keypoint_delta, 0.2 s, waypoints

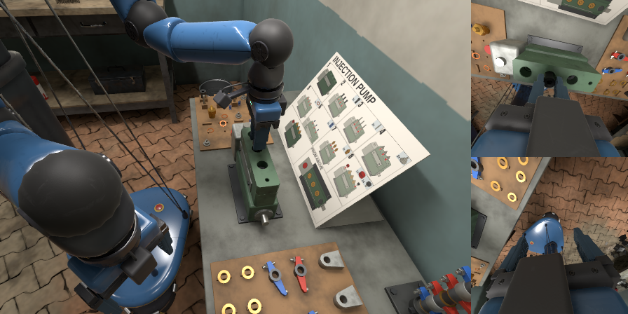R -136 409 124, 0 100 0, -56 0 -83, 94. L 65 401 420, 0 100 0, 17 0 -99, 24. Base. Camera 590, 2 74 67, 100 -3 0

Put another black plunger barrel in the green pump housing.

R500500500 L500512500499500505501500495 B500500500
